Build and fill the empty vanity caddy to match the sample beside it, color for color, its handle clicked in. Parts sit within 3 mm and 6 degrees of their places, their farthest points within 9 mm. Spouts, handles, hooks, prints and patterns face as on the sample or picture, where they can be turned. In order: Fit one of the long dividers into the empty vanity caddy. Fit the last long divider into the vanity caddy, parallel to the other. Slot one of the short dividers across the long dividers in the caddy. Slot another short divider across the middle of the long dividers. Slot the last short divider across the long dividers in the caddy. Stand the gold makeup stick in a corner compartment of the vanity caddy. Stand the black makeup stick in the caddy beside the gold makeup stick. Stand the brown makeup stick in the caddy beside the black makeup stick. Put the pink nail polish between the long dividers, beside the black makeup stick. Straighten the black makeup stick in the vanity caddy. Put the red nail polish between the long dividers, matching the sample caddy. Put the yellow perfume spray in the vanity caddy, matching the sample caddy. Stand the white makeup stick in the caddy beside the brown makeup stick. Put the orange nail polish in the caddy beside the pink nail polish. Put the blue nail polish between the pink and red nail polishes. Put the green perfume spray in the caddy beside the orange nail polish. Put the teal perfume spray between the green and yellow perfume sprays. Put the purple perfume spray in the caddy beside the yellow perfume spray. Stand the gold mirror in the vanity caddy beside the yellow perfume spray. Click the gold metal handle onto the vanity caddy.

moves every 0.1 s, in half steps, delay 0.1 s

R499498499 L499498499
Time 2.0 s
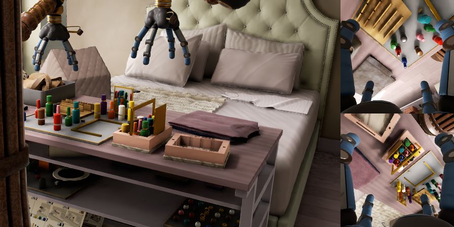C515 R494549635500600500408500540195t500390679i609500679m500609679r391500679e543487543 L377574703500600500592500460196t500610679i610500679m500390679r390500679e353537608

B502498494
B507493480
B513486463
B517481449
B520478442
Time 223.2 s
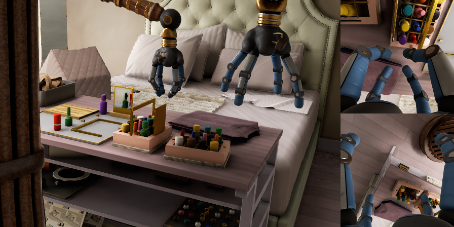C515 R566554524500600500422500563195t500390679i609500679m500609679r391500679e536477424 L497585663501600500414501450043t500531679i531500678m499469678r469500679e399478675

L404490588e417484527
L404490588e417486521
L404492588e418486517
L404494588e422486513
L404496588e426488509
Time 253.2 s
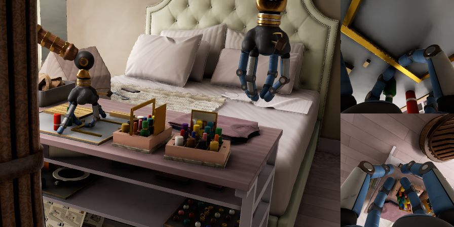C515 R566554524500600500422500563027t500476679i524500679m500523679r477500679e536477424 L415633674499600500589501455016t500517663i646500657m500482663r357500660e330508652

Lt500495500m500505500
Lt500500501m500505500
Lt500497497i498500501m500506495r498500498
Lt500490491i495500504m500517486r501500501
Lt500483485i493500506m500525477r505500504
Lt500482484i492500506m500526476r508500507
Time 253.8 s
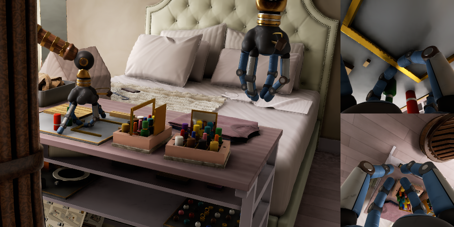C515 R566554524500600500422500563027t500476679i524500679m500523679r477500679e536477424 L415634674499600500589501455009t500514662i643500660m500486662r357500660e330508652

L499500501501500499500t500482485i492500506m500527476r510500508
Lt500482485i492500506
Li492500506r508500506
hold
R496498501
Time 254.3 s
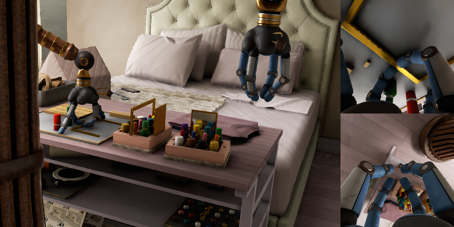C515 R566554524500600500422500563027t500476679i524500679m500523679r477500679e536477424 L416633675500600500589500455008t500513662i638500664m501486662r363500665e330508652

R494496511497506500500 L499498499i492500505r508500505
R493494521493514499500 L497492500e497492506
R492492531490520499500 L497482500t500482484i492500505m499527476e494488509
R489490537490522499500e545500551 L499470499i492500505r508500505e490484507
R489488537489522500500e554482556 L499444499i492500505r508500505e482476510
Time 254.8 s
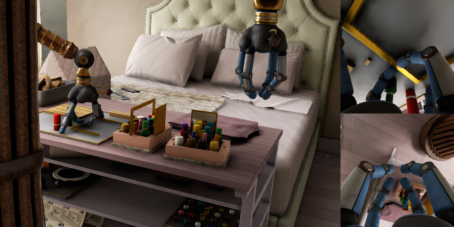C515 R564553529500600495430504571027t500476679i524500679m500523679r477500679e543478432 L415630674499600500589501455008t500513662i631500668m501486662r371500670e328506654

R489488537489524500500e560470559 L501418499500502500500i492500505r508500505e477464517
R489490537489524500500e551482562 L510396493501508501500e483454528
R487490535489522500500e543496562 L518380487501514504500e496444538
R489490537489522503500e543486565 L532376479503524506500e514440548
R492492537489524503500e547472566 L545378472504532507500e537440556
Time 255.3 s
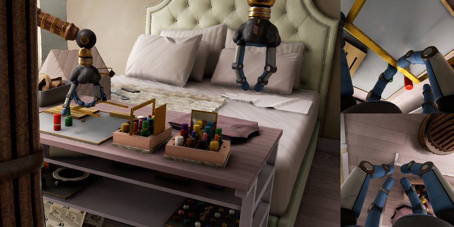C515 R561550539497599484447512584027t500476679i524500679m500523679r477500679e556473448 L419604673498600502585503448008t500513662i630500669m500486662r379500675e325493662

R492492537489524503500e540478565 L559386463506540511500e565442562
R490490535489524503500e536478564 L571392457509548511500e589442563
R490490535490522504500e536470564 L582402449511556511500e609444561
R490492535490522504500e530476561 L586412445514560511500e626446555
R490490535490524504500e527478561 L589422442516564510500e634450543
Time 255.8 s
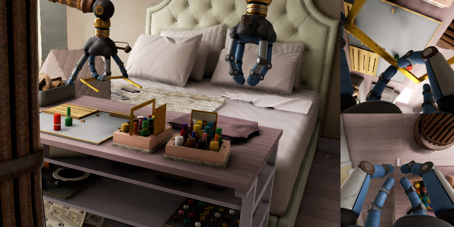C515 R559548549489596474466521592027t500476679i524500679m500523679r477500679e566466465 L437575662492599513554516417008t500513662i630500669m500486662r379500676e348477678

R490490535490524504500e526470559 L590434440518564507500e634452532
R487490535492524506500e520482557 L590444440518564504500e633454519
R487490535492522506500 L589452442518564501500e626456510
R489492537492522506500 L588460443518564499500e615460501
R489492537492524506500 L586466442517564497500e605462494
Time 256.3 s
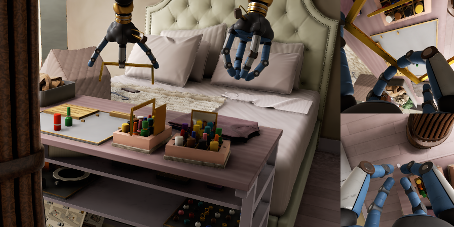C515 R557546559479593469486529595027t500476679i524500679m500523679r477500679e570463479 L463559647502594534496534406008t500513662i630500669m500486662r379500676e383464682

R487492535493524507500e510492549 L585472443517566494500e592462490
R487492535493524507500e513476549 L585476446517566491500e585460486
R487492535493524507500e509486548 L585480446517564489500e572464487
R487492535493522510500 L585486446516564487500i492500505e558470487
R486492537493522510500 L583492447513564484500i491500505e542476489
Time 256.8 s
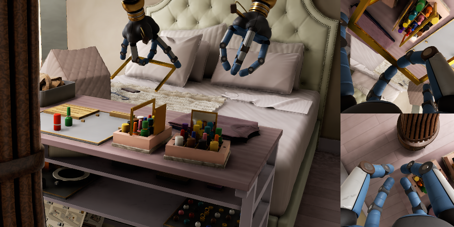C515 R554544569465588468506536593027t500476679i524500679m500523679r477500679e572460490 L489553632531586540446550432008t500513662i626500672m500486662r379500676e407454679

R486492537494524509500 L583496447510564484500e530478493
R486492534494524509500 L583502450508564483500i493500504e523482494
R486492534494524509500 L579508455507562482500e513492496
R486494534494524509500 L571514460503556483500i496500502e506500497
R486494534496524510500 L559520466501548484500i497500501e506504497
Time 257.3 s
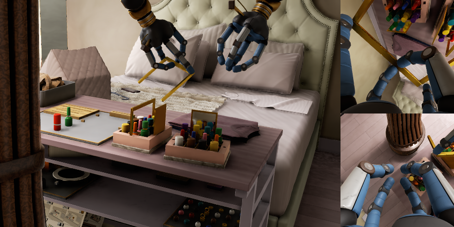C515 R551542579450582472523543587027t500476679i524500679m500523679r477500679e572464497 L514553618561577520427564477008t500513662i621500675m500486662r379500676e414451676

R485496535497524511500 L547528473500538486500
R486496534497524511500 L535532482499530490500
R485496533496524510500 L517528491497518494500i496500501
R480496534496524510500 L503522497
R477498534499522510500 L497512500499502499500
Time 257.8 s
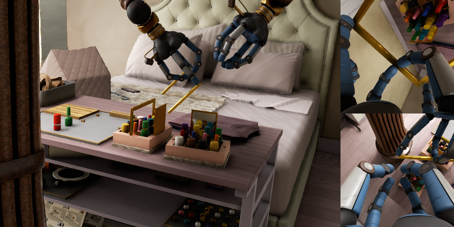C515 R547541589437575482537550578027t500476679i524500679m500523679r477500679e570470501 L525561611571571502429571498008t500513662i618500676m500486662r379500676e415456675

R476502530499522510500
R479506521500518508500e494518509
R483508511501510504500
R489504503501504501500
hold
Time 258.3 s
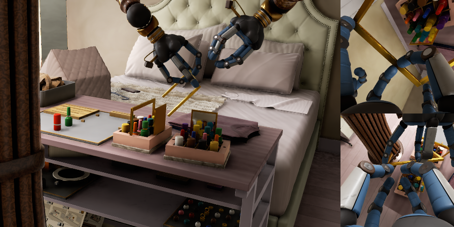C515 R542543596430571491544554572027t500476679i524500679m500523679r477500679e569474501 L525562611571571501429571499008t500513662i617500676m500486662r379500676e415457675

L496498501
hold
hold
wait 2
L496496499
hold
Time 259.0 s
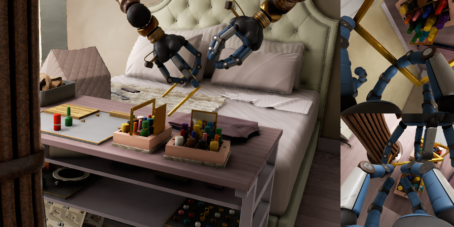C515 R542543596430571491545553572027t500476679i524500679m500523679r477500679e569474501 L525562611571571501429571498008t500513662i617500676m500486662r379500676e415457675

hold
hold
R490508499503498500500
R482520496507498499500
R472532494511496497500
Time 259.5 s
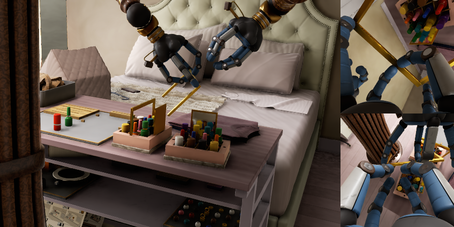C515 R540545595430571492544552574027t500476679i524500679m500523679r477500679e568476500 L525562611571571501429571498008t500513662i617500676m500486662r379500676e415456675

R467542493513494496500
R462548493513496496500
R460546494513496496500e486530486
R463542494510496499500e489524492
R467536496507498499500
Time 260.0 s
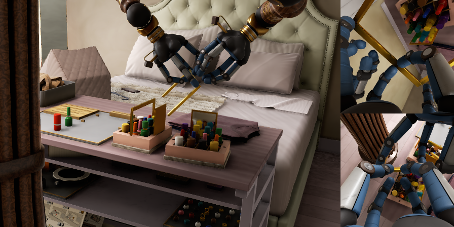C515 R531558594432573497542542581027t500476679i524500679m500523679r477500679e565484494 L525561611571571501429571498008t500513662i617500676m500486662r379500676e415456675

R472526497
R482514499
R492506500
hold
hold
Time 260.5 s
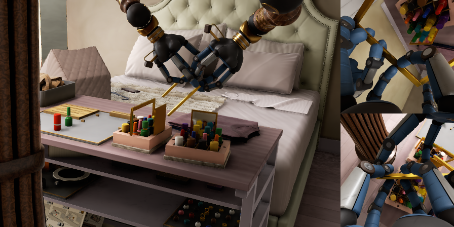C515 R528562594432574498542540581027t500476679i524500679m500523679r477500679e563487494 L525562611571571501429571498008t500513662i617500676m500486662r379500676e415456675

hold
Rt500506500i495500500m500495500r505500500
R496498499
Rt500506500i495500500m500495500r505500500
Rt500506500i495500500m500495500r505500500
Rt500506500i495500500m500495500r505500500
Rt500500499i495500500m500499500r501500500
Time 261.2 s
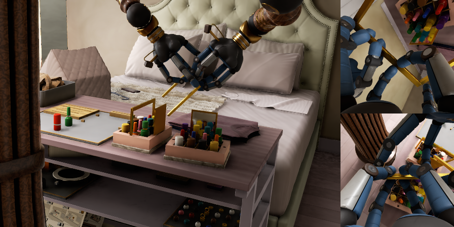C515 R528562594432574498542540581016t500483680i518500679m500518680r481500680e563487493 L525562611571571501429571498008t500513662i617500676m500486662r379500676e415456675

Rt500507496i492500496m500491495r509500495
Rt500519488i476500484m501474483r526499483
Rt500529481i463501471m501461471r539499471
Rt500530478i461502468m502459467r542498466
Rt500529479i464503471r540496468
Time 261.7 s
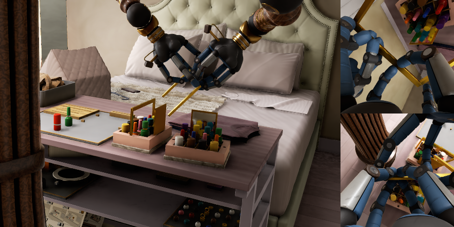C515 R528562594432574498542540581007t500487678i511498676m497514677r486503677e563487493 L525561611571571501429571498008t500513662i616500676m500486662r379500676e415456675

Ri465504471m504461468r539495468
Rr539494468 L496500499500500500500
Ri466504472
hold
Lt500490492m500515489
Ri466505472m505461468r539493468 L496498499t500499500i500499500m500501500
L494496500t500501500i501500500m500499500
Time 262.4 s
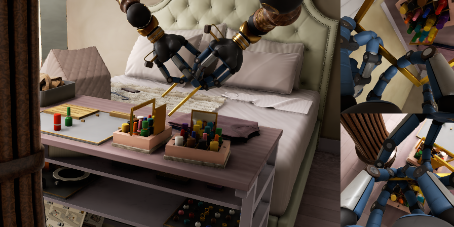C515 R528562594433574498542541581007t500488677i511498676m497514677r486503677e563487493 L525562611571571502429571498008t500513662i616500676m500486662r379500676e415457675

L494496500t500502500i500501500m500498500
Rt499528480i466506472r539492468 Lt500503500i500501500m500497500
L494498500t500504500i501500499m500497500r498500499
L490492499t500509500i513500493m500492500r489500493
Rt499528480i466507472m506461468r539490468 L483486500t500508500i521500489m500492500r486500491e500482503
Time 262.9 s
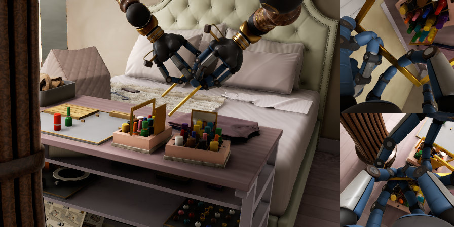C515 R528562594433574498542540581007t500488677i511498676m498514677r486503677e563487493 L524561611571571502429571498015t500517662i617500676m499483663r378500675e414456676

R499494501501496499500 L470476501500500503500i518500489r486500491e492470509
R501488504501490493500 L455466506500500506500i514500490r486500490e482460513
R507488510501480487500t499528480i466508472r539489468 L436464513500500511500t500501500i510500492r489500491e477436517
R511494517504468479500t499528480 L422466524499500518500i509500493e480410514
R518500521507458473500t499528480 L415476534500500525500i506500495r495500496e489386509
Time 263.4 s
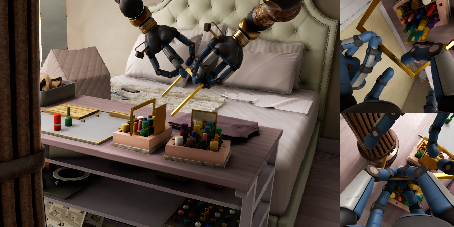C515 R530561595438578492535537586007t500488677i511498676m498514677r486503677e566482501 L512554613566575502425566498029t500524663i642500661m499476663r359500662e408441679

R524508524510450467500t499528479i466509472r539488467 L417488541500500531500e501380496
R526516525514446466500t498528479m507460467 L422500544499500535500e518378482
R524520524518444467500t498528479 L428508544497500537500e520398477
R527522521523444469500t498528479i466510472r539487467 L435510545500500537500e511428483
R526532520524444470500t498528479 L439518544500500537500e511454486
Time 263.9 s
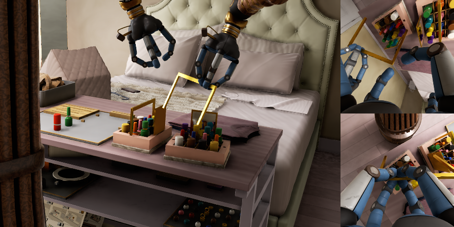C515 R538566602471594481497519598007t500488677i511498676m498514677r486503677e568472515 L491553625542591501409542498030t500525663i646500658m499475663r355500658e408416677

R524538521525448474500t498528479 L446520543500500534500e510474490
R521544518525452480500t498528479i466511472m508460467r539486467 L455520540500500531500e506496497
R518548516524458484500t498528479 L462520533499500527500e499514504
R514550508520468489500t498528479 L469518526499500521500e490528510
R507544504514482494500t498528479 L476512518500500517500e486532511
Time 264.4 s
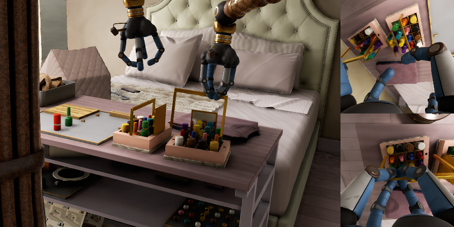C515 R546578607496600495456503590007t500488677i511498676m498514677r486503677e568473514 L478559635515599500401515498030t500525663i646500657m499475663r355500658e407416678

R501530501507492499500t498528480i466512472r539485467 L483508511500500511500e493528507
R499516499t498528480 L489504506500500506500e494518506
Rt498528480 L494502503e501512501
R496500499t498528480m509460467r539484467 Le503508500
Rt498528480i466513473
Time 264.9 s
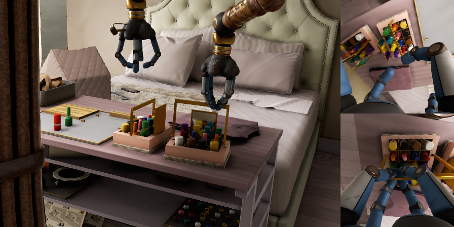C515 R547584608498600499450500587007t500488677i511498676m498514677r486503677e567475513 L475561638508600500400508498030t500525663i646500657m499475663r355500658e405419679

Rt498528479
R499498499501500499500t497528479r539483466
R500502497503502500500t497528479i466514472
R499504496503502500500t497528479
R497504497501502499500t497528479
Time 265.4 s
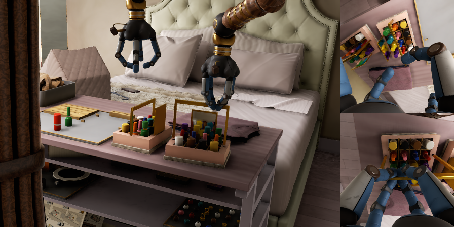C515 R547585608498600501451499587007t500488677i511498676m498514677r486502677e567476512 L475561638508600500400508498030t500525663i646500657m499475663r355500658e405419679

Rt497528479m510460467r539482466
R497502500t497528479i467515472
R499502499t497528479
R499502499t497528479r539481466
R499504499t497528480
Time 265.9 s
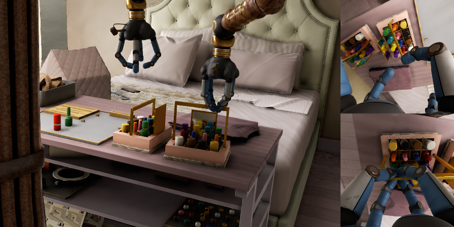C515 R547586608499600501451499587007t500488677i511498676m498514677r486502677e567477512 L475561638508600500400508498030t500525663i646500657m499475663r355500658e405419679

R496508499t497528480
R496508499t497528480i467516473
Rt497528479m511461467r540481466
Rt497528479i467517473r540480466
Rt497529479
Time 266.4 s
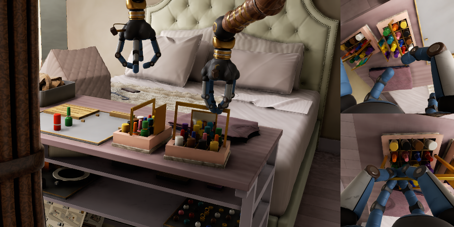C515 R548588607499600501452499587007t500487678i511498676m498513677r486502677e567477512 L475561638508600500400508498030t500525663i646500657m499475663r355500658e405419679

Rt497529479r540480465
R492498500t496529479
R492492500t496529479i467518473
R492486500t496529479m512461467r540479465
R494482500t496529479
R497484500t496529479
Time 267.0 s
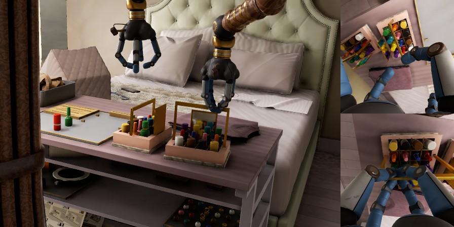C515 R547586608499600501451499587007t500487678i511498676m498514677r486502677e567476512 L475561638508600500400508498030t500525663i646500657m499475663r355500658e405419679

Rt496529479
Rt496529479i467519472
Rt496529479
Rt496529479
R497498497t496529479m513460467
R497500497499498501500t496529479
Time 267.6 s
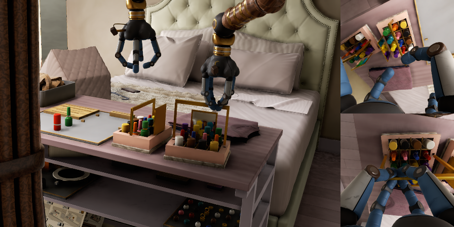C515 R547585608499600501451499587007t500487678i511499676m498514677r486502677e567476511 L475561638508600500400508498030t500525663i646500657m499475663r355500658e405419679

R497502497t496529479
R497502497t496529479i467520472m513460466
R497502497t496529479
Rt496529479
R499502499t495529479
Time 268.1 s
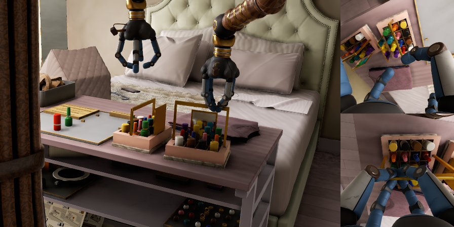C515 R547586607498600500451499587007t500487678i512499676m498514677r486502677e567477512 L475561638508600500400508498030t500525663i646500657m499475663r355500658e405419679

R497504500t495529479
R497506500t495529479i467521472m514460466
R497508500t495529479e499500513
R499510499t495529479e499502510
Rt495528479
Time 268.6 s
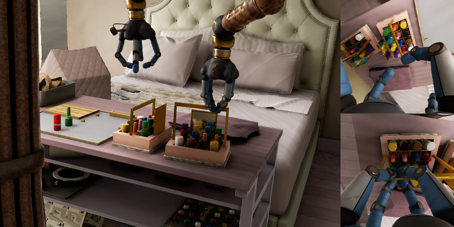C515 R547587608499600500451499587007t500488677i512499676m498514677r486502677e567476513 L474561638508600500400508498030t500525663i646500657m499475663r355500658e405419679

Rt495528479
Rt495528479
Rt495528479
R501504496t495528479
R500498497t495528479m515460465
R499492499t495528479
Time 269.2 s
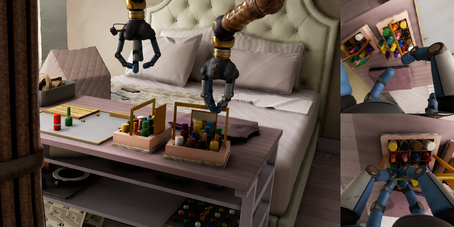C515 R547587608499600500451499587007t500488677i512499676m498514677r486502677e567476513 L475561638508600500400508498030t500525663i646500657m499475663r355500658e405419679

R499486499t495528479
R497484497t495528479
R496490499t495528479
Rt495528479
Rt495528479
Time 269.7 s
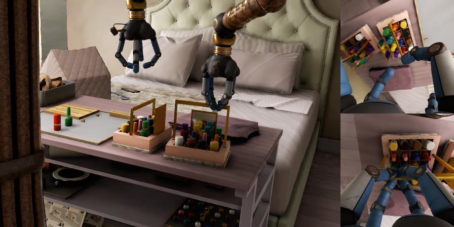C515 R547585607499600500451499587007t500488677i512499676m498514677r486502677e567476512 L475561638508600500400508498030t500525663i646500657m499475663r355500658e405419679

Rt494528479m516460465
Rt494528479
R499502501503498500500t494528479
R499504501t494528479
Rt494528479
R497502497t494528479
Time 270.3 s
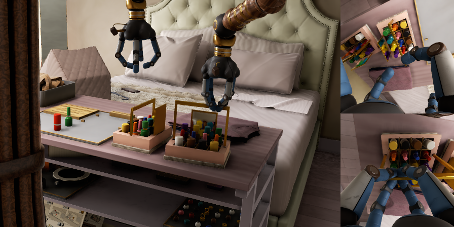C515 R547586608498600501450498587007t500488677i512499676m498514677r486502677e567476512 L475561638508600500400508498030t500525663i646500657m499475663r355500658e405419679

R496504499t494528479
R497506500t494528479
R499510499t494528479
R499508499t494528479m517460465
R497502500t494528479
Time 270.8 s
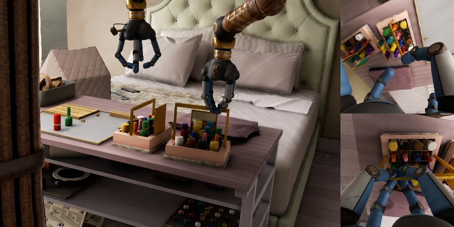C515 R547588608498600501450498587007t500488677i512499676m498514677r486502677e567478512 L475561638508600500400508498030t500525663i646500657m499475663r355500658e405419679

Rt494528479
Rt494528479
Rt494528479
R496504499t494528479
R497514497t494528479m517459464
R497522497t494528479
R497524497t494528479
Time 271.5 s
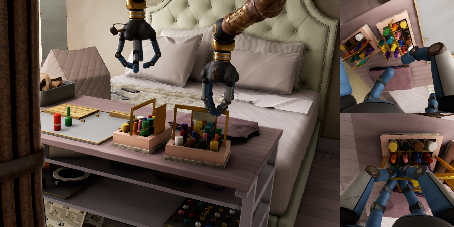C515 R547591608499600501450498587007t500488677i512499677m498514677r486502677e566480512 L475561638508600500400508498030t500525663i646500657m499475663r355500658e405419679

R496524499t493528479e493512510
R497520500t493528479e494508511
R497516500t493528479m518459464
R497514500t493528479
R496512499t493528479
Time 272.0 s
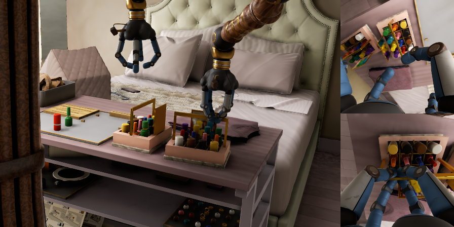C515 R547596608498600501450498587007t500487677i512499676m498514677r486502677e565482513 L475561638508600500400508498030t500525663i646500657m499475663r355500658e405419679

R496518499t493528479
R496522499t493528479
R496528499i463501469m502461468r539498468
R496530499
R497534497
